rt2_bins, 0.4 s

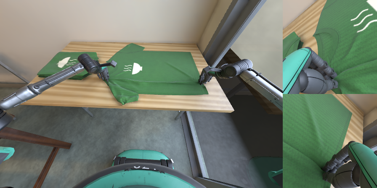R 571 -350 817, 0 0 -100, 100 0 0, 0, tips 15 39 125, 22 52 126, 4 54 126, -13 47 122, -27 49 109. L 578 257 818, 1 1 -100, -98 -19 -1, 1, tips 15 -35 126, 22 -51 126, 4 -51 127, -13 -47 121, -28 -49 109. Base. Head 3 46. Camera 143 4 1261, 58 4 -81, 5 -100 -1

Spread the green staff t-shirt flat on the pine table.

0 128 128 128 128 128 128 255 128 128 128 128 128 128 128 128 128 128 128 128 128 128 128 128 128 128 128 128 128 255 133 100 109 126 142 120 128 135 124 128 128 128 128 128 128 128 128 128 128 128
